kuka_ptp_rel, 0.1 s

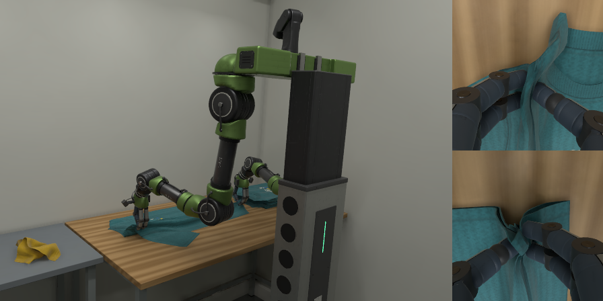R joints 14 2 103 13 -66 160, 535 -309 854, 1 0 -100, -100 -9 -1, 0, tips 0 -11 144, 12 3 146, -12 4 146. L joints 13 1 104 13 -65 161, 531 299 853, 2 0 -100, 100 -9 2, 1, tips 0 11 145, 12 -7 147, -12 -8 146. Torso joints 658. Base. Camera -837 1094 1449, 72 -67 -16, -67 -74 5

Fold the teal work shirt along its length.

R: PTP_REL {A1 -0.10, A2 0.52, A3 0.48, A4 -0.04, A5 -0.50, A6 0.27}
L: PTP_REL {A1 -0.05, A2 0.71, A3 0.36, A4 0.05, A5 -0.84, A6 0.33}
L: GRIP(0.0)
